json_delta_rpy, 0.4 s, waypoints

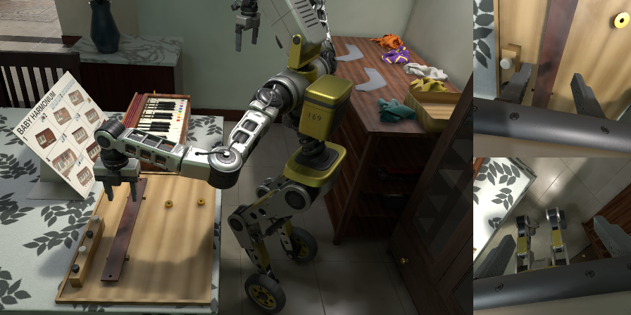R 370 -162 334, 0 0 -100, 0 -100 0, 110. L 252 631 130, 0 0 -100, -81 -58 0, 56. Base. Camera -385 1056 824, 42 -68 -60, -82 -57 6

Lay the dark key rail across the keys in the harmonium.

{"right": {"position": {"x": 0.1, "y": -0.1, "z": -0.2}}, "left": {"position": {"x": 0.1, "y": -0.2, "z": -97.0}, "rotation": {"roll": 0.0, "pitch": -0.3, "yaw": 0.0}}}
